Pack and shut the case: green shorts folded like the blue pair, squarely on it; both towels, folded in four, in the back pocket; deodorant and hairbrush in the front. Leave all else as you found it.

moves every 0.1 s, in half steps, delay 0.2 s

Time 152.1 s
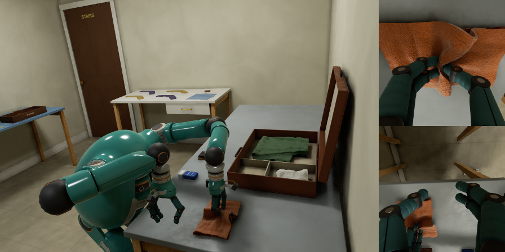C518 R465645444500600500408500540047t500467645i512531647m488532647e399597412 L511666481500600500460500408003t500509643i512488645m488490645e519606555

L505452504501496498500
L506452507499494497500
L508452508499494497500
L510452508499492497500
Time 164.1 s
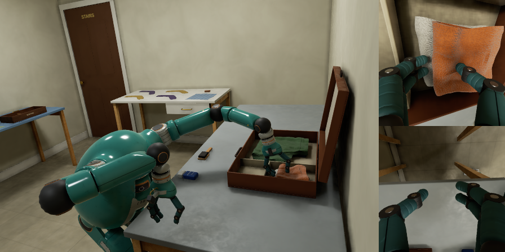C518 R465645444500600500408500540047t500467645i512531647m488532647e399597412 L588661538529595488587468462047t500533645i512468647m488469647e526605605

L498478499
L498472499501500503500
L500466500
L501462498501500503500
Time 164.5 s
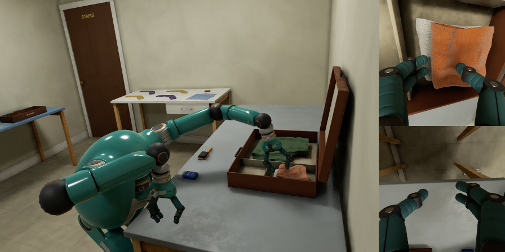C518 R465645444500600500408500540047t500467645i512531647m488532647e399597412 L587656538528595488587470462047t500533645i512468647m488469647e526604604

L502460501
L502468501501498503500
L500486500
hold
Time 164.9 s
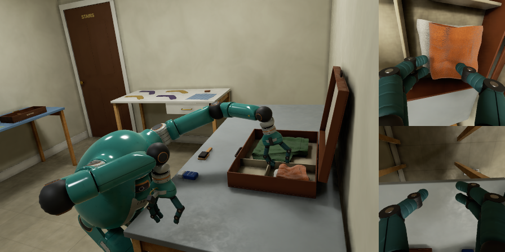C518 R465645444500600500408500540047t500467645i512531647m488532647e399597412 L587648538526596489588472462047t500533645i512468647m488469647e525601602

L500500500
hold
L509502510497502501500
L521506528492502503500
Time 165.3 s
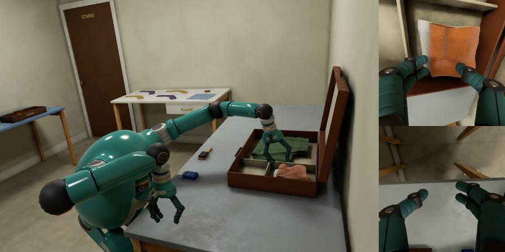C518 R465645444500600500408500540047t500467645i512531647m488532647e399597412 L587647538525596489588473462047t500533645i512468647m488469647e525600601

L532508544490502504500
L534510549489502506500
L533510546489502506500
L533510546489500506500
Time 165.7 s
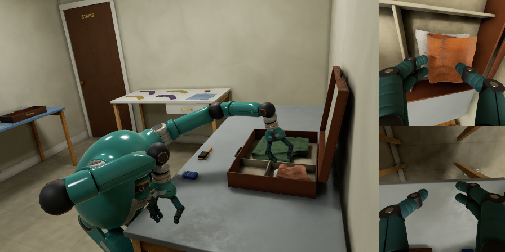C518 R465645444500600500408500540047t500467645i512531647m488532647e399597412 L592648544523596483589473462047t500533645i512468647m488469647e525602604

L533510546489500506500
L533510546489502506500
L533508546489502506500
L533508544491502507500
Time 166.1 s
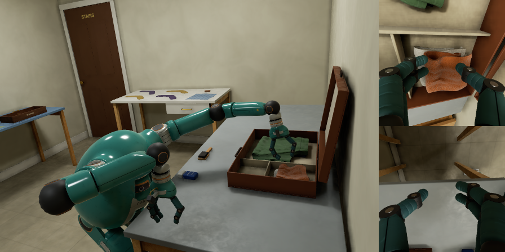C518 R465645444500600500408500540047t500467645i512531647m488532647e399597412 L599650554518595475590474464047t500533645i512468647m488469647e525606607

L525508534493502506500
L511504515
L503500503
hold
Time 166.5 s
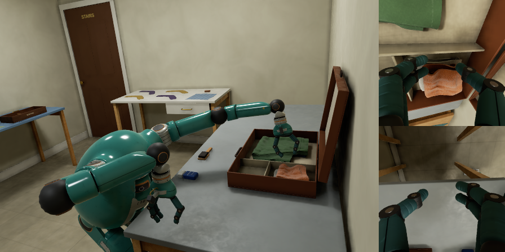C518 R465645444500600500408500540047t500467645i512531647m488532647e399597412 L605652562513594468590476464047t500533645i512468647m488469647e527609603

hold
L501500498496486505500
L501498498490472509500
L503498499489468511500
L503498497488468512500
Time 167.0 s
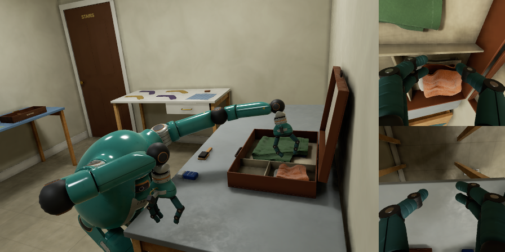C518 R465645444500600500408500540047t500467645i512531647m488532647e399597412 L605651562513594468592476468047t500533645i512468647m488469647e527609603

L502498494490468513500
L502498496491468511500
L499496497489468511500
L501498498489466511500
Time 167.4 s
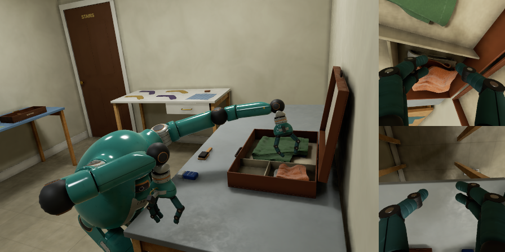C518 R465645444500600500408500540047t500467645i512531647m488532647e399597412 L605651561513592463598483493047t500533645i512468647m488469647e527610603

L502498496491468511500
L502498496491468511500
L502496496489468511500
L502496496489468511500e497492512
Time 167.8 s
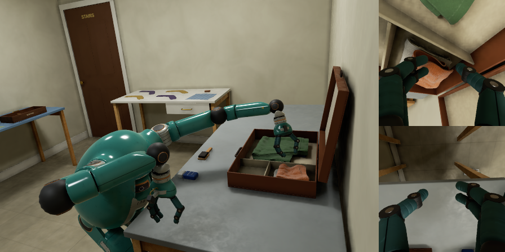C518 R465645444500600500408500540047t500467645i512531647m488532647e399597412 L605650561515590460598492518047t500533645i512468647m488469647e527610606

L500498496488468512500
L500498496489468511500
L501498498491468511500
L502500496488470512500
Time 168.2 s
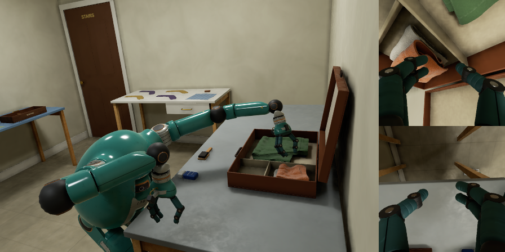C518 R465645444500600500408500540047t500467645i512531647m488532647e399597412 L606649560517588456591503542047t500533645i512468647m488469647e526609609

L502506490486470512500
L501514483486472512500
L500516478486472513500
L500516478486472513500
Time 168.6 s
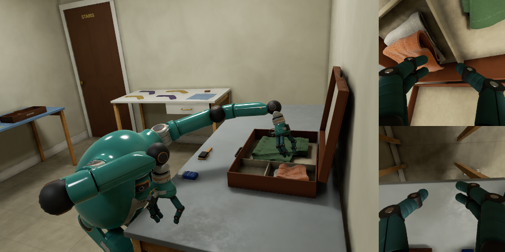C518 R465645444500600500408500540047t500467645i512531647m488532647e399597412 L606650558520586453578515561047t500533645i512468647m488469647e525609612

L500516478484474513500
L500516478484474513500
L500518478484472513500
L500516480486474512500
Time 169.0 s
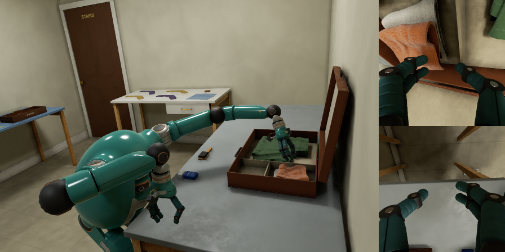C518 R465645444500600500408500540047t500467645i512531647m488532647e399597412 L606653553522583448562530573047t500533645i512468647m488469647e525611613

L500510489491484507500
L502502496497494503500
L500500500
hold
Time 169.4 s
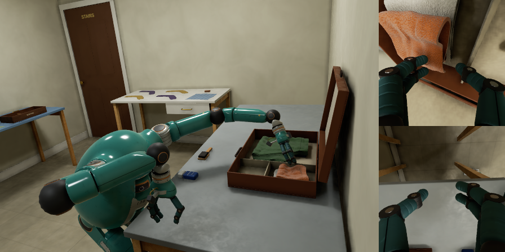C518 R465645444500600500408500540047t500467645i512531647m488532647e399597412 L606656550525579444546541579047t500533645i512468647m488469647e525613615

Lt500490500i500489500m500488500
Lt500482501i500475500m500475500
Lt500482501m500477500
Lt500485500i500475497m500475497
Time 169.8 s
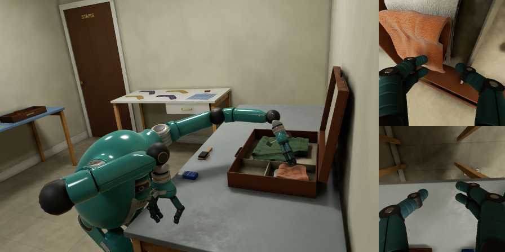C518 R465645444500600500408500540047t500467645i512531647m488532647e399597412 L606656550525579444545542579047t500530646i512466647m488467647e525613614

Li500478496m500478496
Li500482496m500481496
Li500487497m500486497
Li500489497m500489497
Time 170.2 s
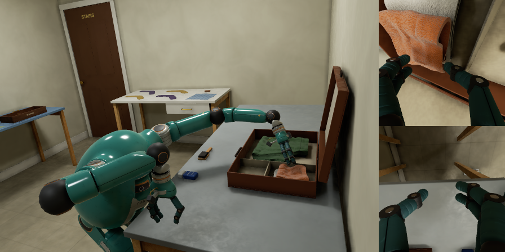C518 R465645444500600500408500540047t500467645i512531647m488532647e399597412 L606656550525579444545542579058t500511646i512435645m488435646e525613614

Li500491498m500490497
Li500491497m500490496
Li500492497m500491496
Li500492496m500492496
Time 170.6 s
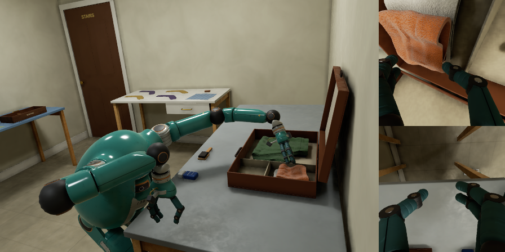C518 R465645444500600500408500540047t500467645i512531647m488532647e399597412 L606656550525579444545542579073t500509646i512419642m488419642e525613614

Li500492496m500493496
Li500494497
L501508498503500499500
L502516496508498497500t500499499
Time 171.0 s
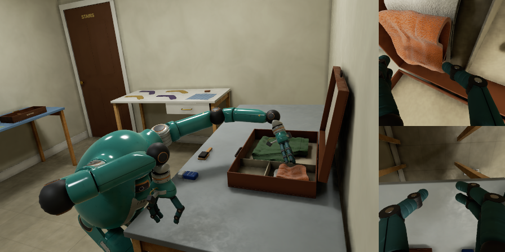C518 R465645444500600500408500540047t500467645i512531647m488532647e399597412 L606656550525579444545542579083t500509646i512409637m488408637e525613614

L502518494510498498500
L502518494508498497500t500498499
L500518496508498497500t500498499
L500518496508498497500
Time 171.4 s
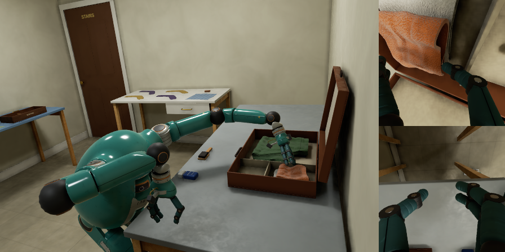C518 R465645444500600500408500540047t500467645i512531647m488532647e399597412 L607659549526581448545537581085t500508645i512406636m488406636e525613613

L500516494
L501514492503500499500t500500499
L501512492
L499512493
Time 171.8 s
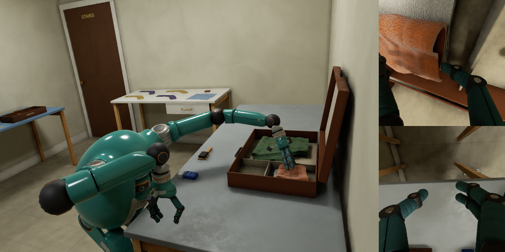C518 R465645444500600500408500540047t500467645i512531647m488532647e399597412 L607663548529583452545532583084t500507644i512406636m488406636e526613613

L499512493
L499512491
L499510491
L498506490
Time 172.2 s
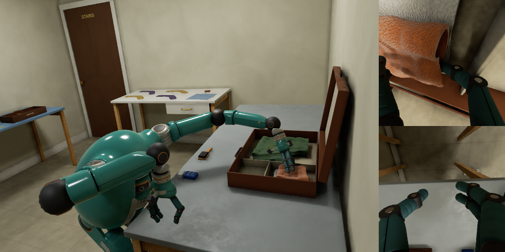C518 R465645444500600500408500540047t500467645i512531647m488532647e399597412 L607665546529583453545532584084t500507643i512406636m488406636e526614612

L496506490t500497498
L497504488t500494495
L497504488t500495495
L496500490t500499499
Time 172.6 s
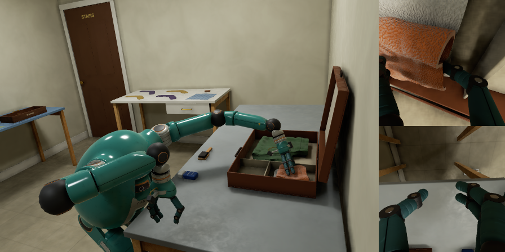C518 R465645444500600500408500540047t500467645i512531647m488532647e399597412 L607667544529583453545532584083t500506643i512406636m488406636e526615611

L495500491t500503503
L497500492t500504504
L498500490t500504504
L498500490
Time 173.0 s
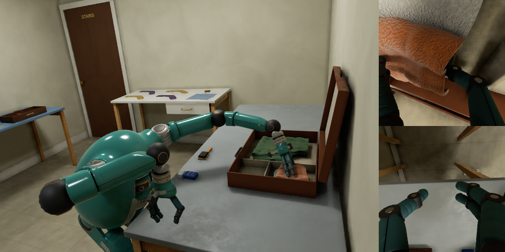C518 R465645444500600500408500540047t500467645i512531647m488532647e399597412 L606667542529583453545532584080t500503641i512406636m488406636e526615610

hold
hold
hold
L502498496496500500500
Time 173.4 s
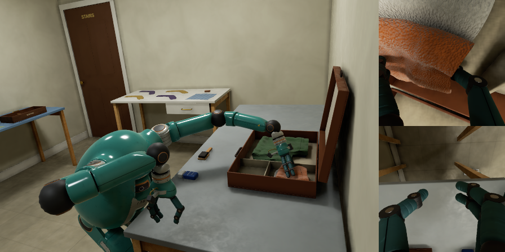C518 R465645444500600500408500540047t500467645i512531647m488532647e399597412 L605667540529583453545532584084t500507644i512406636m488406636e527615609

L504494495493500501500
L505492498491502501500
L504492495490502502500
L503494497490502502500t500500499
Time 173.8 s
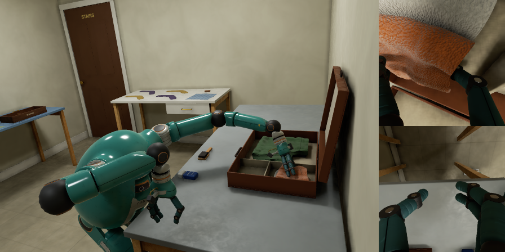C518 R465645444500600500408500540047t500467645i512531647m488532647e399597412 L606666540528582450545535582084t500507644i512406636m488406636e527615609

L504494495493502501500
L510494496496500500500
L514496493498500499500t500499500
L516500492499500497500
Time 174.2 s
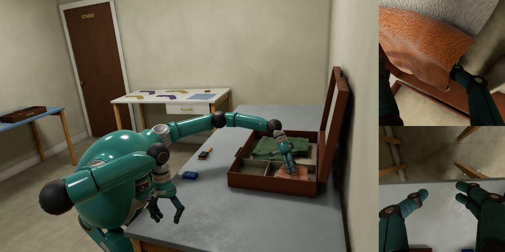C518 R465645444500600500408500540047t500467645i512531647m488532647e399597412 L607665539526579445546540579084t500507644i512406636m488406636e527616609

L516500492
L516498494499500497500
L516496494499498497500
L516498494499498497500
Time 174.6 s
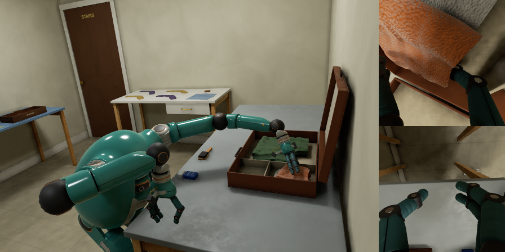C518 R465645444500600500408500540047t500467645i512531647m488532647e399597412 L610665537527578444546540579084t500506644i512406636m488406636e528618605

L516500494499500497500
L516500494499500497500
L516498492
L516498492499500497500
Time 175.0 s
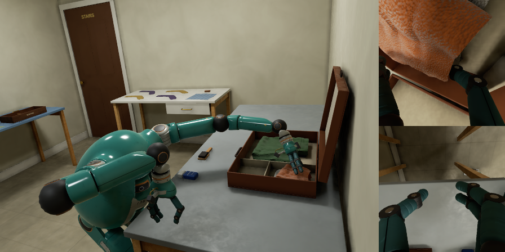C518 R465645444500600500408500540047t500467645i512531647m488532647e399597412 L613664536529577443546540579083t500506644i512406636m488406636e529619601

L516498494
L514498504499498497500
L512496512
L512496518500498496500
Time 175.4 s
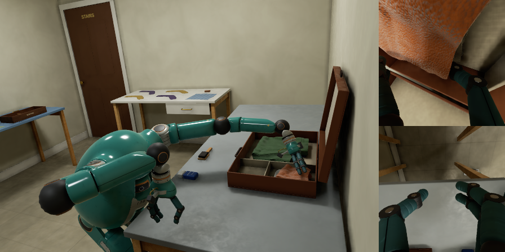C518 R465645444500600500408500540047t500467645i512531647m488532647e399597412 L617664534530576443547540579083t500506644i512406636m488406636e529620594

L511496515
L511496515500500496500
L509496515
L510496517502498496500
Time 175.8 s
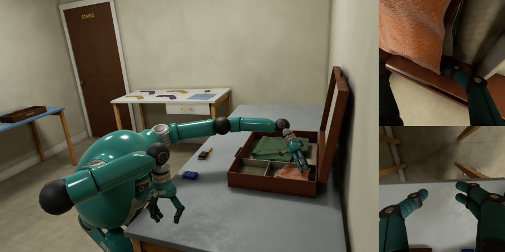C518 R465645444500600500408500540047t500467645i512531647m488532647e399597412 L619663538533575443547539579083t500506644i512406636m488406636e529621594

L508494516
L497486518500500500500
L483478519498500504500
L479476524500500504500
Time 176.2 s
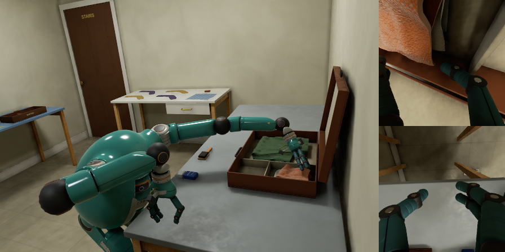C518 R465645444500600500408500540047t500467645i512531647m488532647e399597412 L621662541535575444547538579083t500506644i512406636m488406636e529621595

L477476523500502504500
L477476523500502504500
L478476521500502504500
L486486513
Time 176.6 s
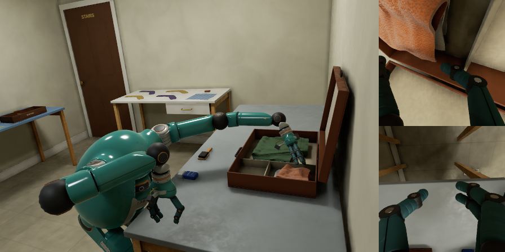C518 R465645444500600500408500540047t500467645i512531647m488532647e399597412 L616656546532576443547540579083t500506644i512406636m488406636e528617604

hold
hold
hold
L498498510503510497500t500517502i500524510m500523510
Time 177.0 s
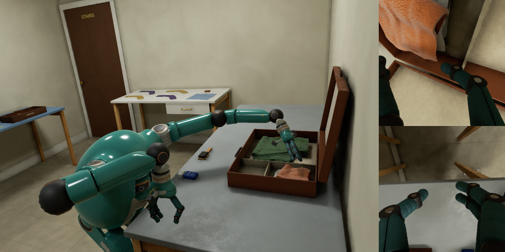C518 R465645444500600500408500540047t500467645i512531647m488532647e399597412 L614654549531576443547540579083t500506644i512406636m488406636e527615609

L497496518508522492500t500544502i500540512m500540512
L497496523509526489500t500546502i500528508m500528509
L497496523509526489500t500534499i500515502m500516502
L496496524508524490500
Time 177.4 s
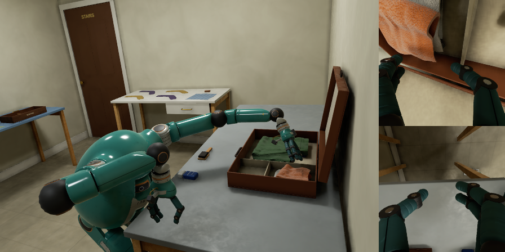C518 R465645444500600500408500540047t500467645i512531647m488532647e399597412 L613653551528577443556535575083t500534647i512434647m488434646e527615608

L495496522508524490500
L495498522509526489500
L497496523509526489500
L496496524508526490500
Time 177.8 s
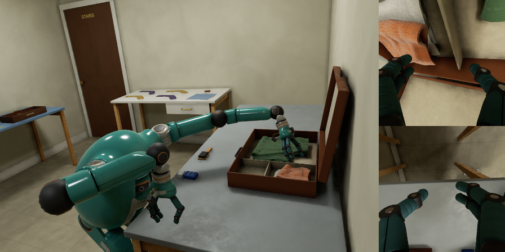C518 R465645444500600500408500540047t500467645i512531647m488532647e399597412 L612653556523579443572526565099t500558646i512442647m488443647e527615608

L497496523508526490500
L495496522509524489500
L495496522509524489500
L496496524509524489500
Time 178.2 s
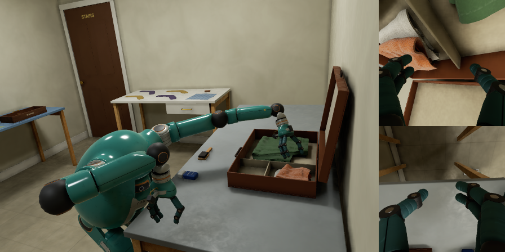C518 R465645444500600500408500540047t500467645i512531647m488532647e399597412 L611652561519581444585515551099t500558646i512442647m488443647e527615606

L495498522509526489500
L497496523510526491500
L496496520510524491500
L496498509505514493500
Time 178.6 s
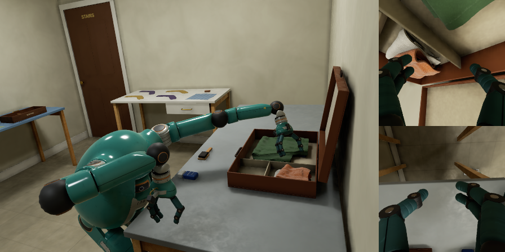C518 R465645444500600500408500540047t500467645i512531647m488532647e399597412 L610651566515583446594505534099t500558646i512442647m488443647e527614604

L499500508
hold
hold
L499500493496490509500
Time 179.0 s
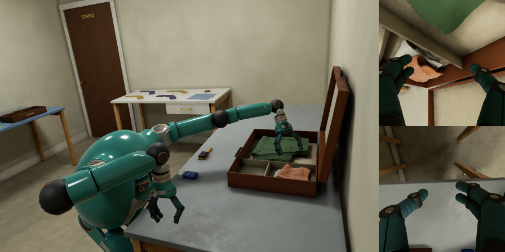C518 R465645444500600500408500540047t500467645i512531647m488532647e399597412 L610651569514584448597500526099t500558646i512442647m488443647e528613601

L496502490492478518500
L494502484491474522500
L494502489491474522500
L495502487491474522500e498504506
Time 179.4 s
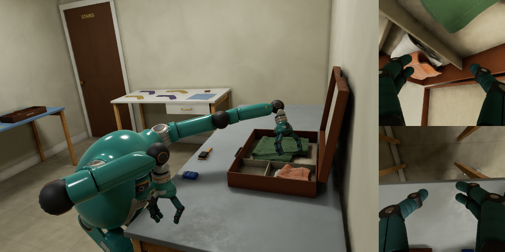C518 R465645444500600500408500540047t500467645i512531647m488532647e399597412 L609651567512583446593510536099t500558646i512442647m488443647e528614598

L495502487491472522500e499502523
L494504489489472521500
L492504488489474521500
L494502489489474521500
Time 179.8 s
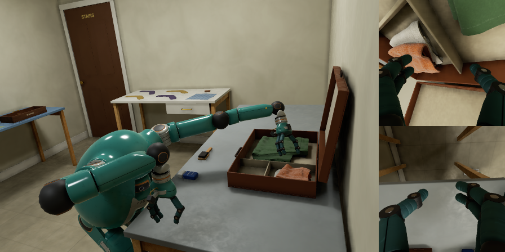C518 R465645444500600500408500540047t500467645i512531647m488532647e399597412 L608651564510581442581527552099t500558646i512442647m488443647e528614599

L495500487489474521500
L493502486489474521500
L492504488491474522500
L494502489491474522500
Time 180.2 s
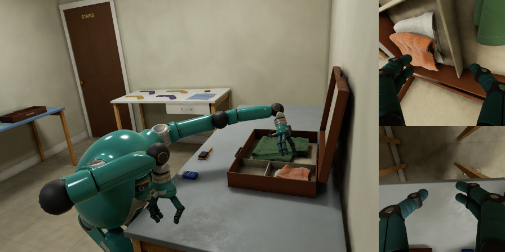C518 R465645444500600500408500540047t500467645i512531647m488532647e399597412 L607652561509577437563544564099t500558646i512442647m488443647e528615604

L495502487490476520500
L497502492493486512500
hold
L498500499500500500500
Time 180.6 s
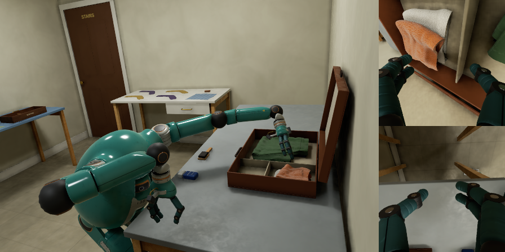C518 R465645444500600500408500540047t500467645i512531647m488532647e399597412 L605652558509574434543557570099t500558646i512442647m488443647e527616609

hold
hold
Lt500491500i500491500m500492500
Lt500471500i500489499m500490500
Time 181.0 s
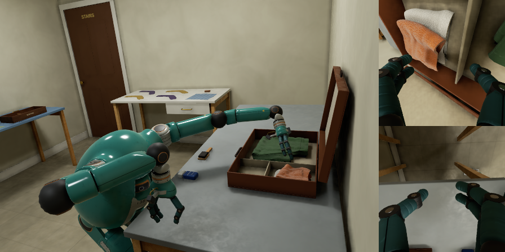C518 R465645444500600500408500540047t500467645i512531647m488532647e399597412 L605652558509574434543557570099t500558646i512442647m488443647e527616610

Lt500473502i500482495m500483496
Lt500477502i500482494m500483495
Lt500479500i500485494m500485495
Lt500479498i500489496m500489496
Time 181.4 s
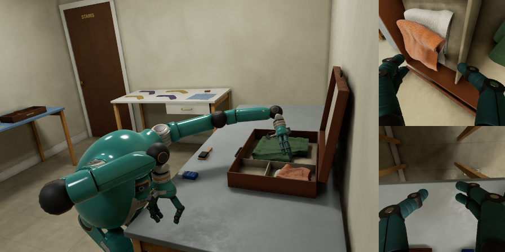C518 R465645444500600500408500540047t500467645i512531647m488532647e399597412 L605652558509574434543557570088t500533647i512427645m488429645e527616610

Li500491496m500490496
Li500492496m500491496
Lt500497499i500493496m500492496
Lt500498499m500494496
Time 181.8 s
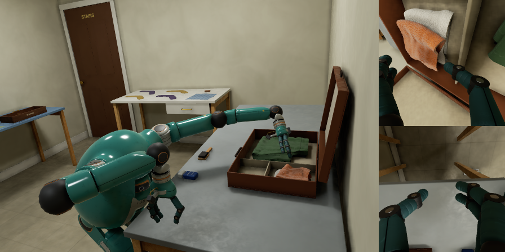C518 R465645444500600500408500540047t500467645i512531647m488532647e399597412 L605652558509574434543557570081t500511646i512411639m488413640e527616610

Lm500496498
hold
L501500498t500499500
L499508493t500499499
L495518487
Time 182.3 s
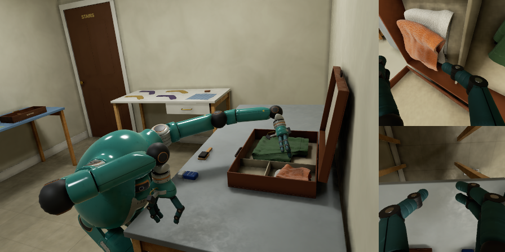C518 R465645444500600500408500540047t500467645i512531647m488532647e399597412 L605652558509574434543557570086t500508645i512406636m488405635e527616610

L493524486t500499499
L491522485
L492522484
L493520482
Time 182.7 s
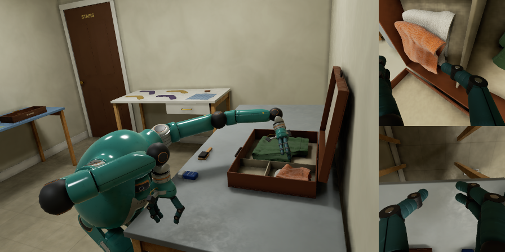C518 R465645444500600500408500540047t500467645i512531647m488532647e399597412 L604655556509574434543557570084t500507644i512406636m488405636e526618611

L491518481
L489512480
L487510479
L489508480
